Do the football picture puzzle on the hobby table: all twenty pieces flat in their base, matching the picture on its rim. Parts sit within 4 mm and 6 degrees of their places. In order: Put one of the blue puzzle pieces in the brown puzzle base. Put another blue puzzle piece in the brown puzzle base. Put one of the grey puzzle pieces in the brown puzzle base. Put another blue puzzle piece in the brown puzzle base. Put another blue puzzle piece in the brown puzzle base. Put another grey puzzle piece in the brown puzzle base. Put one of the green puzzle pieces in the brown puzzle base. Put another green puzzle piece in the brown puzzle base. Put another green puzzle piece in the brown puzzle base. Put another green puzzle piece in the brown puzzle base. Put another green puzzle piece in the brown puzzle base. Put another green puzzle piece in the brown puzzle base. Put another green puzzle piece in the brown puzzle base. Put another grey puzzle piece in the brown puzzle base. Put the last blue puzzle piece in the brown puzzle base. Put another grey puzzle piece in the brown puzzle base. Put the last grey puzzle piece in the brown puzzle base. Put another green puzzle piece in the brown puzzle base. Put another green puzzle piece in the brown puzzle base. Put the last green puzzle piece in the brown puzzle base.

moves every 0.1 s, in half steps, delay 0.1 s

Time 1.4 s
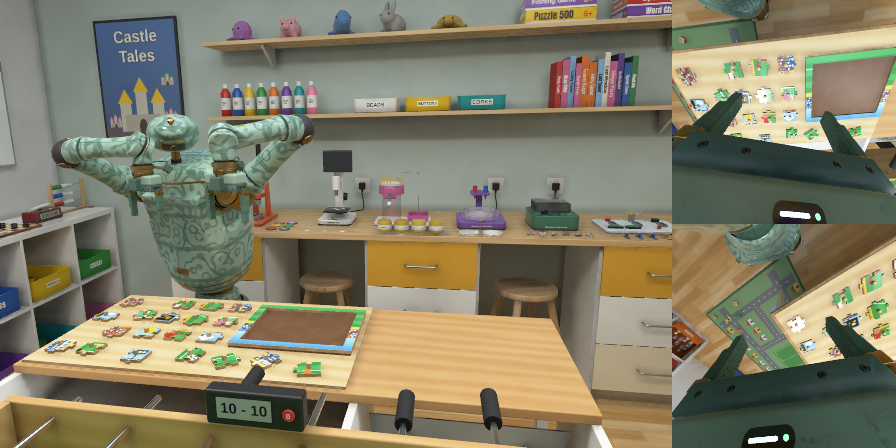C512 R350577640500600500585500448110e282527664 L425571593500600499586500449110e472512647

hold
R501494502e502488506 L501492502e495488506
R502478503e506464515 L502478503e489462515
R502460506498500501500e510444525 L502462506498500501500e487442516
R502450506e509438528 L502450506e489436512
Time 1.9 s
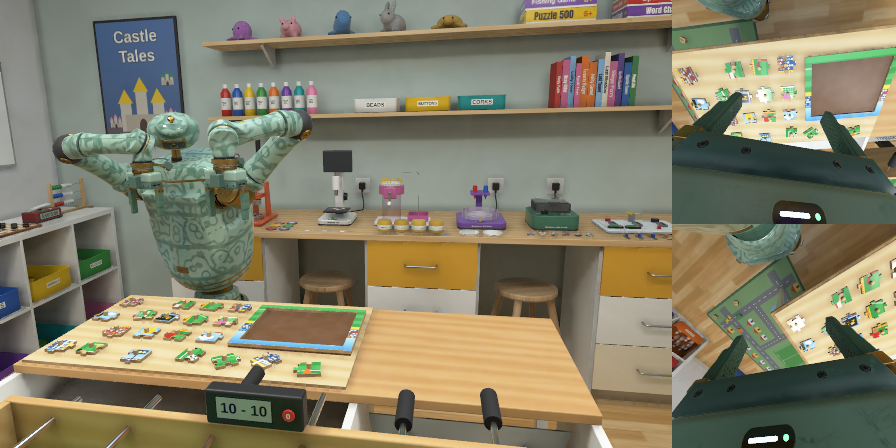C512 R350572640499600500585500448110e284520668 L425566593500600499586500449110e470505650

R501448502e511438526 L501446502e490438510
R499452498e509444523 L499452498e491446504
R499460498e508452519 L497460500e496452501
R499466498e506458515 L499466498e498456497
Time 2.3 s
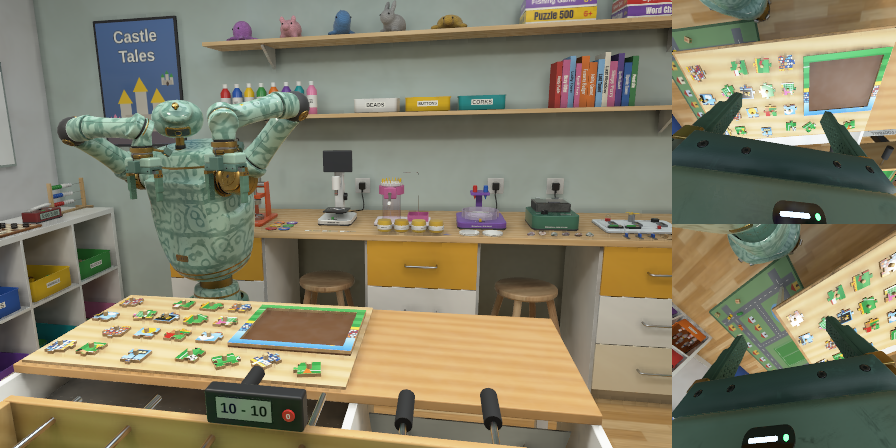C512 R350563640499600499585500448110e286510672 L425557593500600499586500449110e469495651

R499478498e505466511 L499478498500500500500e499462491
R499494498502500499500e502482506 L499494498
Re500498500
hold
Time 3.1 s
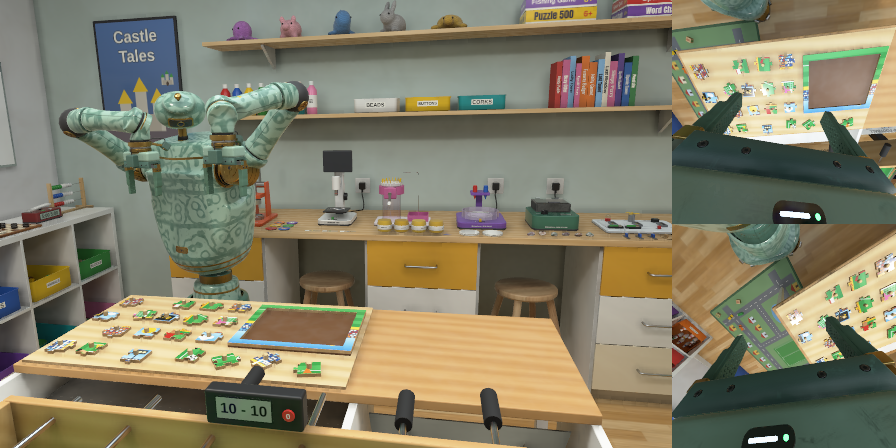C512 R350559640500600500585500447108e287503674 L425553593500600499586500449110e468487649

R433524515500528500460
R412532520498536501464
R397538523498542501500
R389542526500546500500
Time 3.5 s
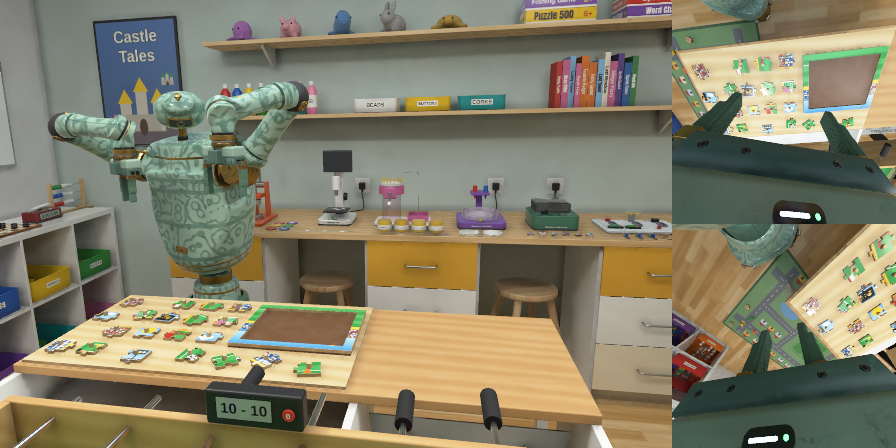C512 R333566644500600499570500429034e274506680 L425553592500600499586500449110e469487649

R386544528500548500500
R385544527501550502500
R385544527501550502500
R385542527501548502500
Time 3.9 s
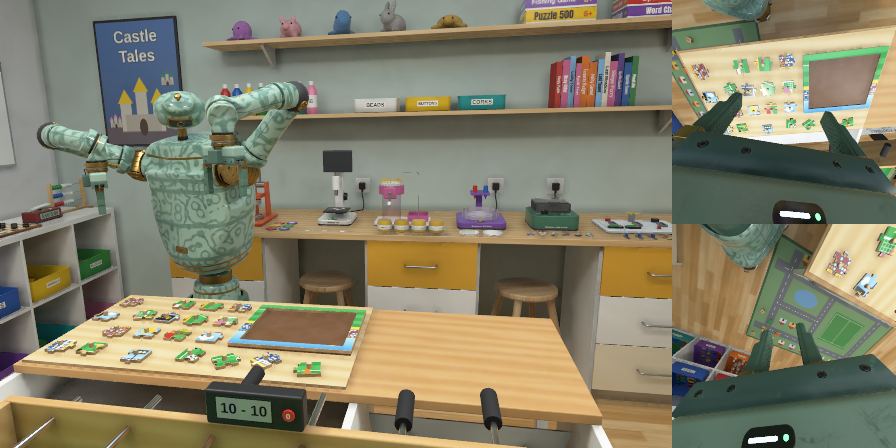C512 R308576650500600500539500408034e255514695 L424553593499600499586500449110e469487650

R385542527501548502500
R383544525498548501500
R383544525498548501500
R383544525501550502500
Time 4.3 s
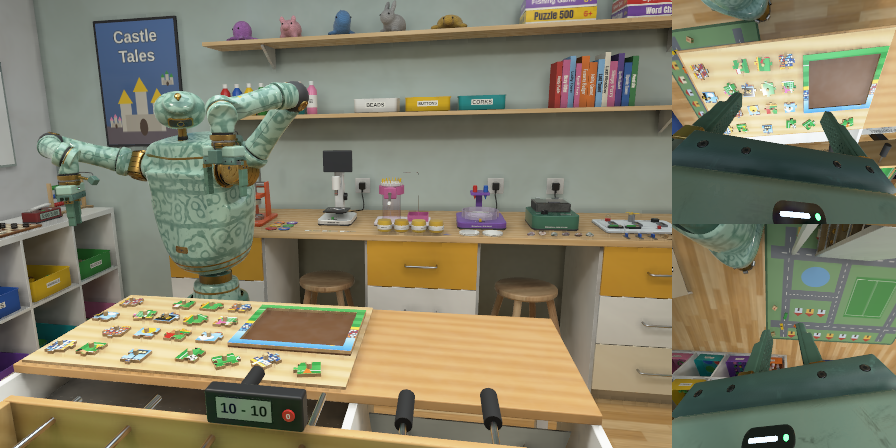C512 R282586656501600499503499400034e244522714 L425553592499600499586500449110e469487650

R383542525501550502500
R383542525500548503500
R383544525500548503500
R383544525501548502500
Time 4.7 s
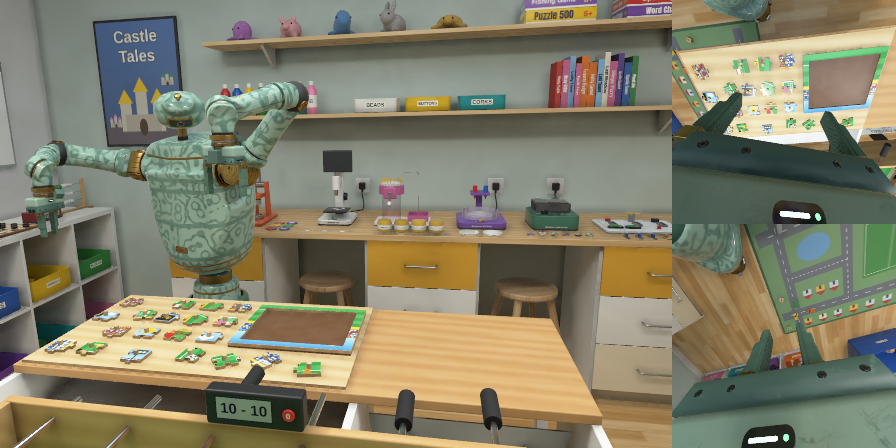C512 R257596662500600500466500406034e239531730 L424553593500600499586500449110e469487650

R381544525500550500500
R381544525498550501500
R382544526500548503500
R386542526501546502500e500510503
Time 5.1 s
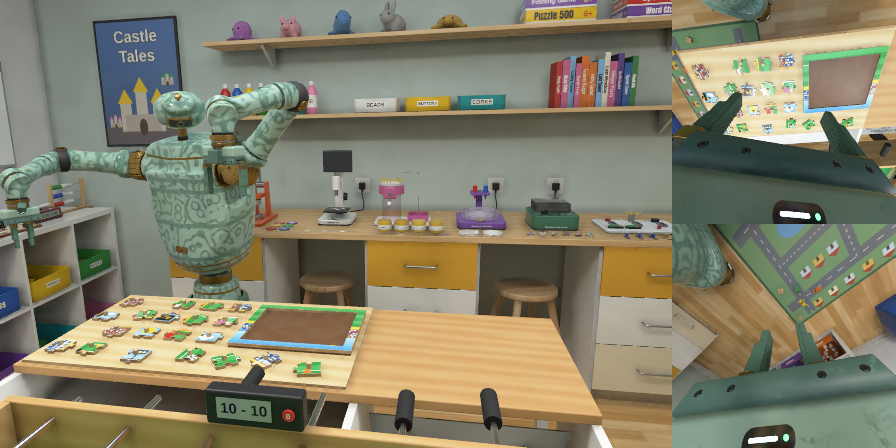C512 R231606668501600500434500425034e238537738 L424553593500600499586500449110e469487650

R400536521501542502500
R415528515500536503500
R438520512500526503500
R460512506498516501500
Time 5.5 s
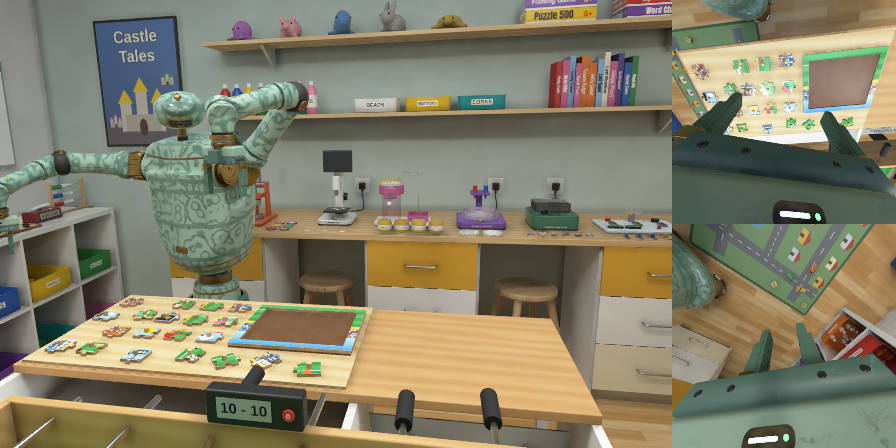C512 R211614673500600501415501448034e238540737 L424553592500600499586500449110e468487650

R480504502
hold
hold
hold
hold
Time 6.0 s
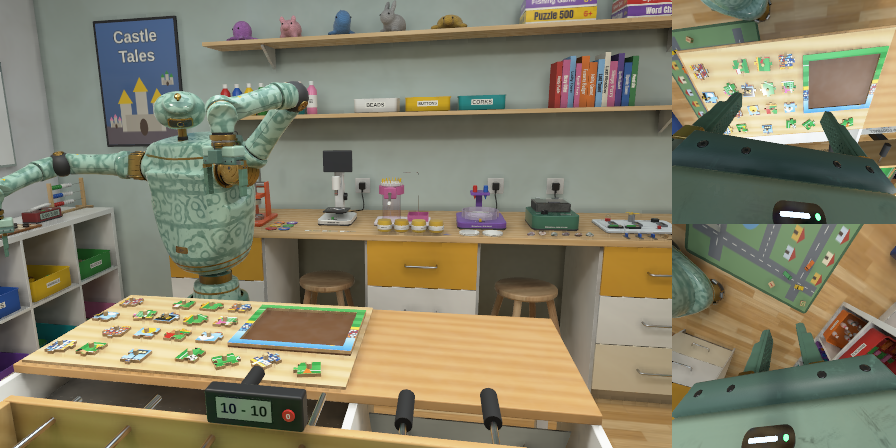C512 R207615674500600500412500452034e238541736 L424553593500600499586500449110e468487650

hold
B501504504
B503512511
R503498498 B505522519
B506530526
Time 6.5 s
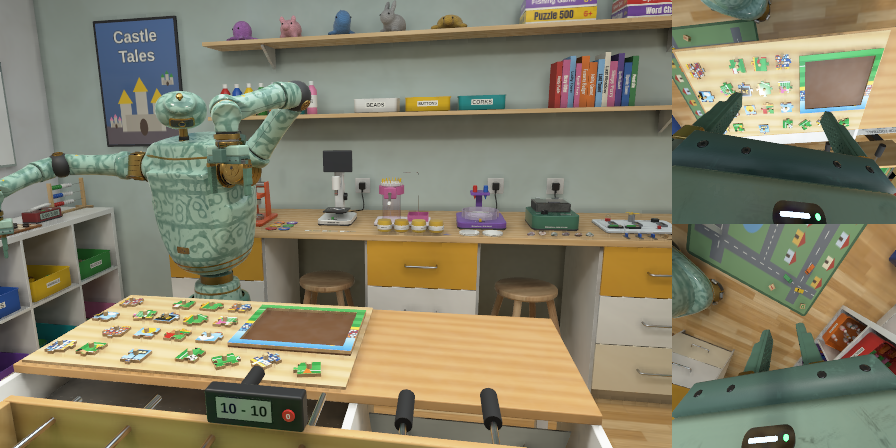C512 R210616668500600500414500450034e239541732 L429553592500600499587499451110e471487649

B508537532
B509544538
B510551544
B511557549
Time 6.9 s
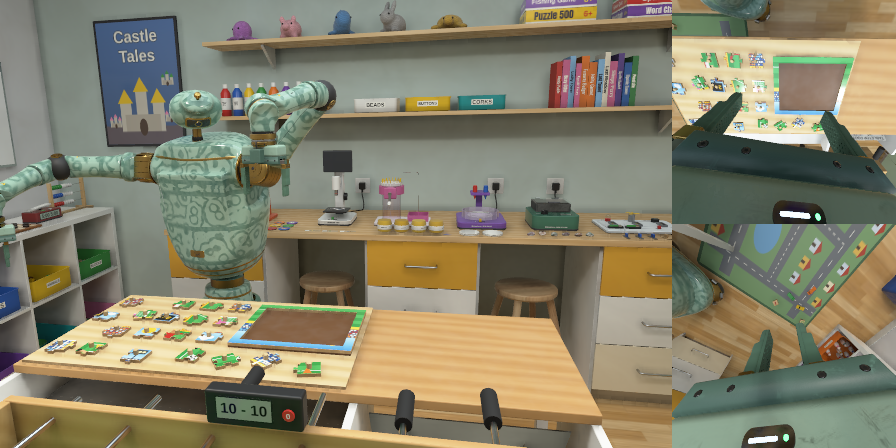C512 R231616638500600500419500441034e251541708 L457553585500600499592500461110e490487648

B512560552
B512563555
B512566557
B513567559
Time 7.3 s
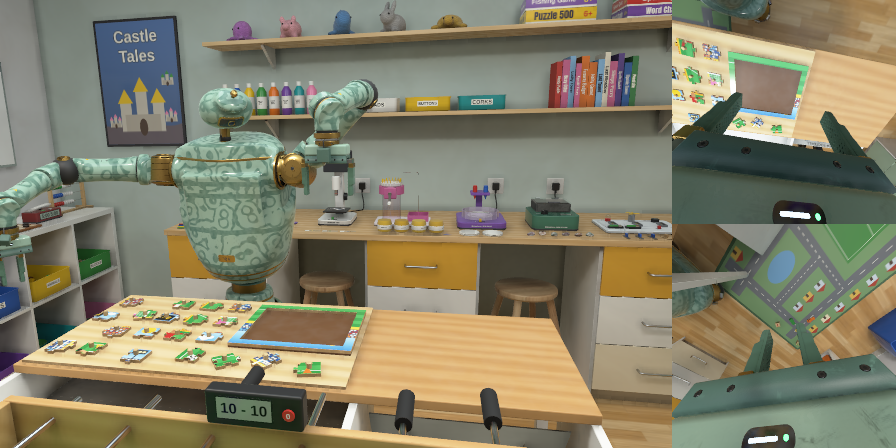C512 R269615597500600500430500429034e276541670 L501553582500600499597500476110e522487649

B514567561
B513565557
B512560550
B510557548
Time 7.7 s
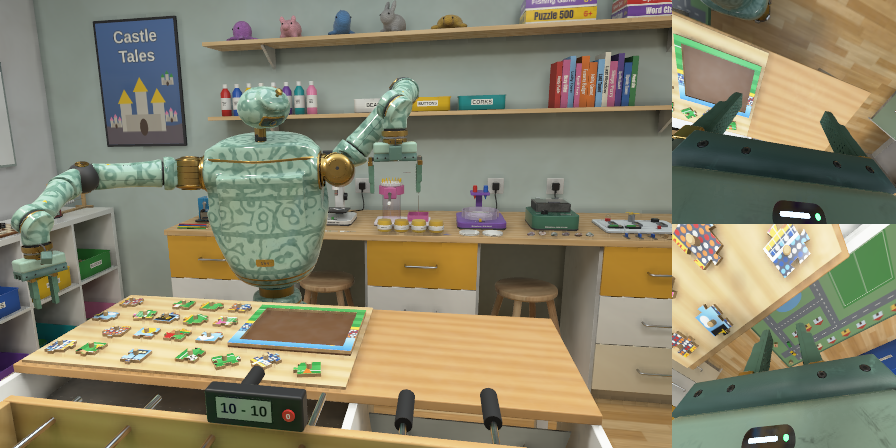C512 R314619557501600501444502417034e311542631 L543553584501600500600499494110e556487656

R515480511497500502500 B509557546
B509552540
B509542536
R496502501 L494498502502500499500 B508533531
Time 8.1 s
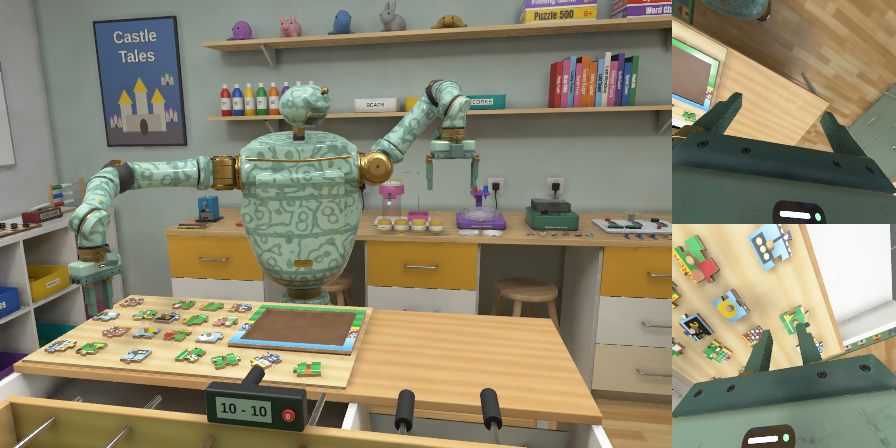C512 R358616537499600500456500410034e344541608 L582553595500600499600500508110e583487667

L497496507 B506525524
B503516516
B502508508
hold
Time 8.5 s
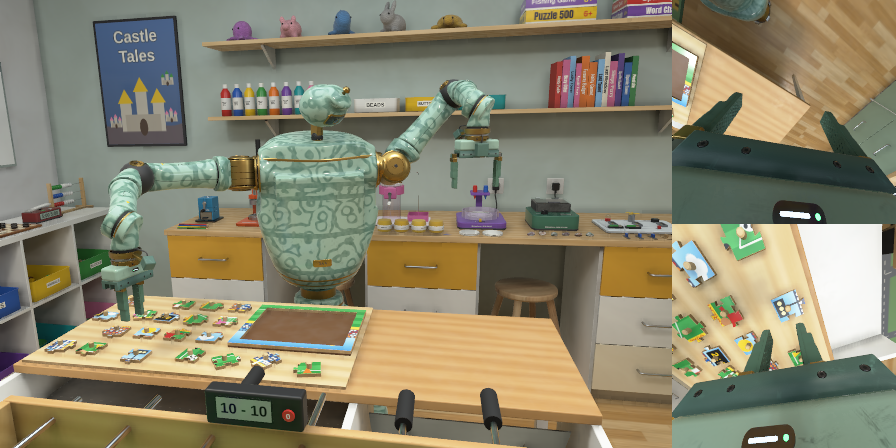C512 R378615529499600500462499408034e361541597 L598553602500600500599500514110e595487673

hold
hold
hold
R500502500500498500500
